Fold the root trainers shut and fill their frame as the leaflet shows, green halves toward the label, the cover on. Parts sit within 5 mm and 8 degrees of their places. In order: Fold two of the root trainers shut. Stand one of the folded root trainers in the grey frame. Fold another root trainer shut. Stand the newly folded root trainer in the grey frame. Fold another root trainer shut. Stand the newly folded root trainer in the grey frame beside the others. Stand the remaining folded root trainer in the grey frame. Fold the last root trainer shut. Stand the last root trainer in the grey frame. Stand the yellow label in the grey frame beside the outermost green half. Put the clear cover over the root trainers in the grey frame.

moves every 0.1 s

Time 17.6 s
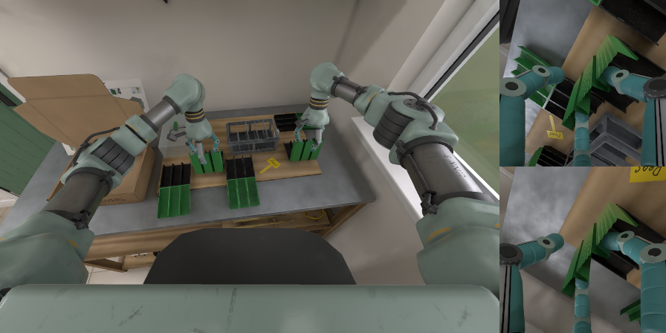C554 R559635373504597475486525596050t500468646i529516647m471516647e581566320 L458635357504597475408513536049t500534647i527484646m472483647e416586311 E500554

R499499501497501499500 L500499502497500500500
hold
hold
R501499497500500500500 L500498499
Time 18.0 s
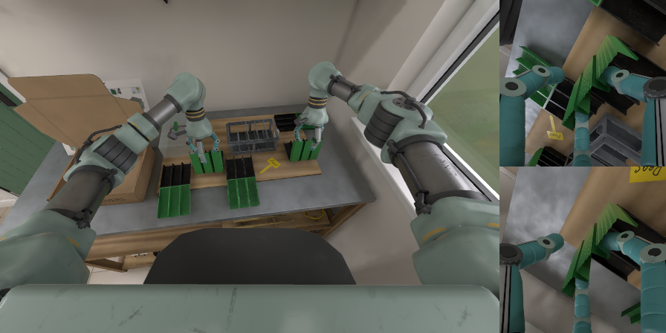C554 R559635374504596474486527595050t500468646i529516647m471516647e576566321 L458635357504596474408513536049t500534647i527484646m472483647e418586313 E500554

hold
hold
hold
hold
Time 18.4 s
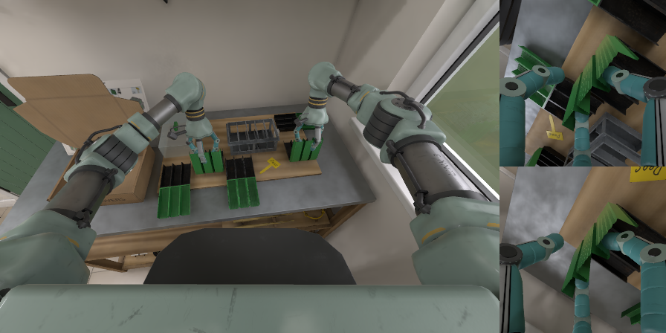C554 R559635374504596473486527595050t500468646i529516647m471516647e576566321 L457635357504596474408513536049t500534647i527484646m472483647e418586313 E500554

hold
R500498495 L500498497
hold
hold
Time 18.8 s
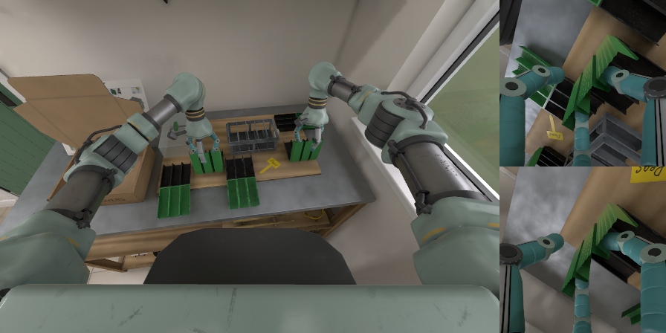C554 R559635373504596474486527595050t500468646i529516647m471516647e577566321 L457635357504596474408513536049t500534647i527484646m472483647e418586313 E500554

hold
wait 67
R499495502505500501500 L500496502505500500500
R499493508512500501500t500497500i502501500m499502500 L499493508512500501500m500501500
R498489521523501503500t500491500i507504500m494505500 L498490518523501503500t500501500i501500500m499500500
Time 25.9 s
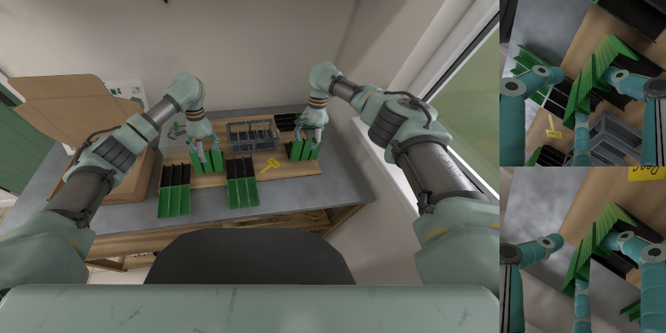C554 R559635374503597478486522596051t500467646i529516647m471516647e580566320 L458635358503598478408511536049t500534647i527484646m472483647e417586312 E500554

R496489533533502504500t500488500i510506500m490506500 L496489529532501504500t500503500i502499500m498499500
R493495549537501505500m491505500 L495496545537501505500t500504500i504498500m497498500
R491506561537500505500t500495500 L493506560537500504500t500505500i505497500m496497500
R490520568533500504500 L492520568533500504500t500510500i510494500m490495500
